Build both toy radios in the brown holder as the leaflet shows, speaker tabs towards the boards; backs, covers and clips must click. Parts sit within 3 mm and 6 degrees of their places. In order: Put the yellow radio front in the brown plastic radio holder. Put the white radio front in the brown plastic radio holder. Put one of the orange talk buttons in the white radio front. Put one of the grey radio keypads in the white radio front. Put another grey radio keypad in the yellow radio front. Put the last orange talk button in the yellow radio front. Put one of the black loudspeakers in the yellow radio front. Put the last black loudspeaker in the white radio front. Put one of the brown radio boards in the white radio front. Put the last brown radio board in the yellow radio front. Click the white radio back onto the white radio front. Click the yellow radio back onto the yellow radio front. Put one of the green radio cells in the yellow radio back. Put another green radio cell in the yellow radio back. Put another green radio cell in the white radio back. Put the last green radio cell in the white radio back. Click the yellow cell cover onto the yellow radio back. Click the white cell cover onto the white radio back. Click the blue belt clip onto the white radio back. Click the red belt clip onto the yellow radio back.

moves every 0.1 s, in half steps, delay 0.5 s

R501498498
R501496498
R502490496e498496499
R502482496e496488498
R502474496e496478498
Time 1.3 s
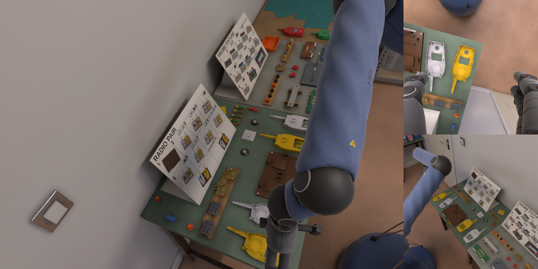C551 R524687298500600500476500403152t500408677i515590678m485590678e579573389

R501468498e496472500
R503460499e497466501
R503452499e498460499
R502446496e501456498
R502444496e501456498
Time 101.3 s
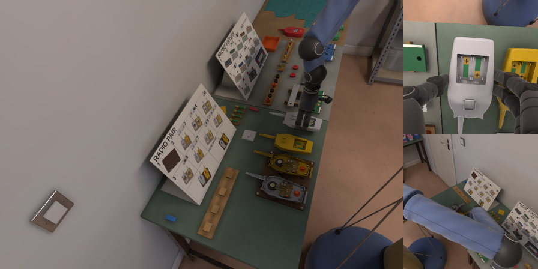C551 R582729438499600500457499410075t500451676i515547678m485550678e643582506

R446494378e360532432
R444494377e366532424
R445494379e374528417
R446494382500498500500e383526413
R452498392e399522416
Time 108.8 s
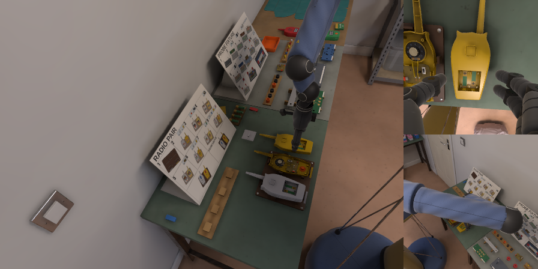C551 R570731416501600500539500592089t500443676i515555678m485555678e609586499

R501518498502500501500
R501526498
R501526498
R502522496
R502514496
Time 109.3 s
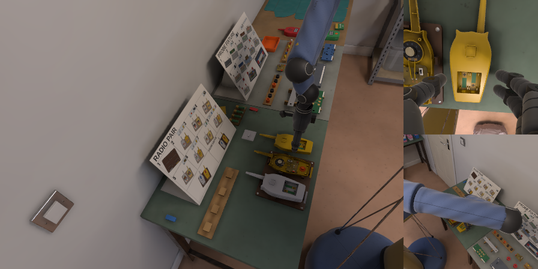C551 R571732416500600500540500592089t500443676i515555678m485555678e610587499

R501506498
hold
R502498496
R502498496
hold
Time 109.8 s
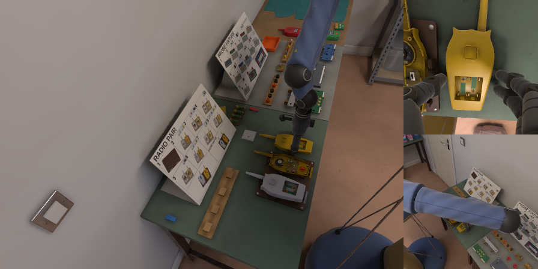C551 R571738416500600501540499592089t500443676i515555678m485555678e608591498

hold
Rt500505500i500495500m500495500
hold
Rt500505500i500495500m500495500
R501498498t500505500i500495500m500495500
Rt500505500i500495500m500495500
Rt500499500i500500499m500495500
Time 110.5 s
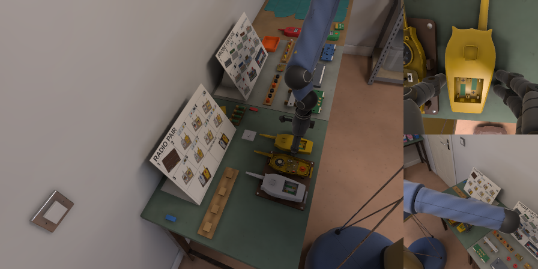C551 R571739416500600500540499592089t500444676i515555678m485555678e608591498

Rt500499500i500501500m500495500
Rt500506500i500496500m500497500
Rt500519498i500487499m500490499
Rt500529494i500479497m500482497
R501486498t500530493i500477496m500479496
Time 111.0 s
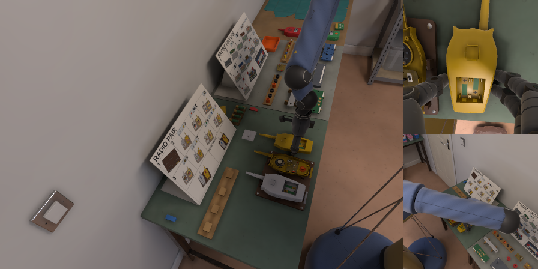C551 R571739416500600501540499592077t500449677i515550678m485547678e608591498

R501466498t500530493i500475496m500477496e506478505
R498442490
R492420476500502500500
R483420451
R470440419e412486470
R462468399501502498500
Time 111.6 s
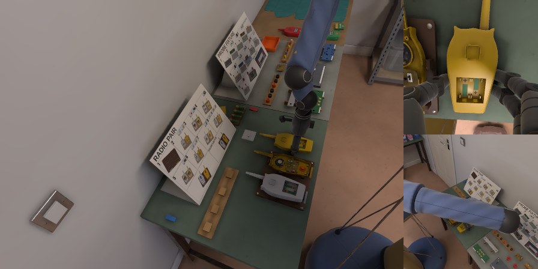C551 R571738416500600501540499592073t500452676i515549678m485546678e609589498

R461494397
R469514412
R480530438
R492534464
R497530485499502502500
